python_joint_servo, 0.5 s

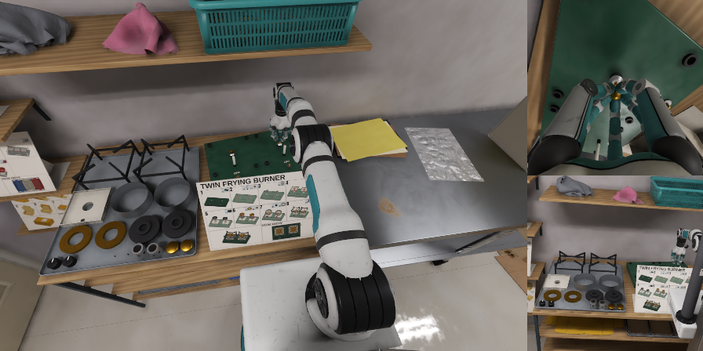R joints 1 77 33 0 70 -164, 808 -15 114, 0 0 -100, -96 29 0, 12, tips 0 -14 146, 14 -5 146, 9 11 147, -8 11 146, -12 -4 147. Torso joints 839. Base. Camera 17 176 896, 59 -8 -81, -14 -99 0
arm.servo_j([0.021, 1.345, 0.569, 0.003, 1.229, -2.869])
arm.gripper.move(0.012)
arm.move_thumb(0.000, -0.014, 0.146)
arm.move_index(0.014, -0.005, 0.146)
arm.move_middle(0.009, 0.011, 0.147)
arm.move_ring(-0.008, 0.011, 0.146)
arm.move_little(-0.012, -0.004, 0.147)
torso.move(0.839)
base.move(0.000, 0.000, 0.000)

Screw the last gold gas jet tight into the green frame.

arm.servo_j([0.026, 1.357, 0.571, 0.002, 1.207, -2.875])
arm.gripper.move(0.000)
arm.move_thumb(0.001, -0.004, 0.140)
arm.move_index(0.000, 0.001, 0.138)
arm.move_middle(-0.001, -0.004, 0.135)
arm.move_ring(0.001, 0.000, 0.138)
arm.move_little(0.002, 0.002, 0.138)
